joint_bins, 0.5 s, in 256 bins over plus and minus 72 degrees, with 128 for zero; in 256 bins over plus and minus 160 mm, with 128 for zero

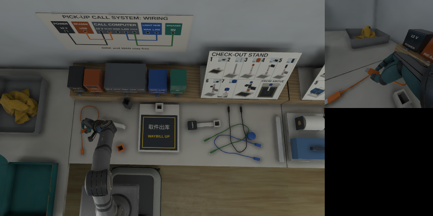R joints 0 31 6 109 -110 -47 106, 456 199 88, -37 47 -80, 79 61 0, 6, tips 15 26 104, 13 52 105, 5 38 52. Torso joints 519. Base. Camera 310 -221 1314, 22 0 -98, 2 -100 0

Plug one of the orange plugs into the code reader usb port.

124 119 131 136 156 155 134 0 128 128 128 128 128 128 128 128 128 128 128 128 128
